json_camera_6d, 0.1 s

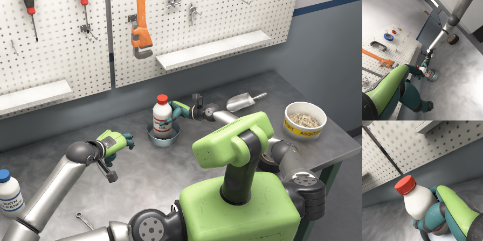R -89 -13 1774, -88 48 2, -33 -64 69, 67, tips 15 10 124, 21 98 126, 4 87 126, -13 90 122, -27 90 108. L -196 109 1382, -2 39 92, -67 68 -30, 70, tips 15 -4 124, 23 -89 126, 6 -89 125, -10 -40 66, -21 -39 59. Camera 2199, 5 -74 -67
{"right": {"position": [-0.089, -0.013, 1.774], "rotation": [-0.347, -0.600, -0.721, -0.334, -0.639, 0.693], "gripper": 0.067, "thumb": [0.015, 0.010, 0.124], "index": [0.021, 0.098, 0.126], "middle": [0.004, 0.087, 0.126], "ring": [-0.013, 0.090, 0.122], "little": [-0.027, 0.090, 0.108]}, "left": {"position": [-0.196, 0.109, 1.382], "rotation": [0.744, 0.620, -0.251, -0.668, 0.680, -0.301], "gripper": 0.070, "thumb": [0.015, -0.004, 0.124], "index": [0.023, -0.089, 0.126], "middle": [0.006, -0.089, 0.125], "ring": [-0.010, -0.040, 0.066], "little": [-0.021, -0.039, 0.059]}}

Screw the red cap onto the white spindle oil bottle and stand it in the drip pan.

{"right": {"position": [-0.089, 0.000, 1.785], "rotation": [-0.349, -0.599, -0.721, -0.333, -0.640, 0.693], "gripper": 0.052, "thumb": [0.019, 0.052, 0.114], "index": [0.020, 0.085, 0.128], "middle": [0.004, 0.071, 0.123], "ring": [-0.012, 0.083, 0.123], "little": [-0.027, 0.091, 0.108]}, "left": {"position": [-0.196, 0.109, 1.382], "rotation": [0.743, 0.620, -0.251, -0.669, 0.680, -0.301], "gripper": 0.070, "thumb": [0.015, -0.004, 0.124], "index": [0.023, -0.089, 0.126], "middle": [0.007, -0.089, 0.125], "ring": [-0.010, -0.040, 0.066], "little": [-0.022, -0.039, 0.059]}}
